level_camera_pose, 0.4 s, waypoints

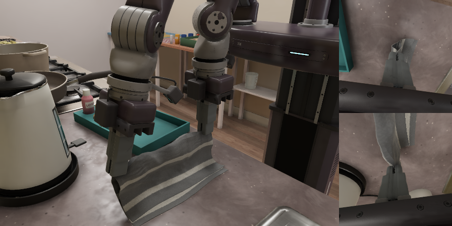R -89 266 376, -19 97 -17, 67 0 -74, 3. L 79 268 526, 0 100 0, 66 0 -75, 2. Base. Camera 1276, 0 41 91, 100 0 0
R478566344481597483567500426003 L520567382500600500566500425002 B500500500

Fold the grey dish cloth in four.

R470578353481597483567500426005 L513579391500600501566501425005
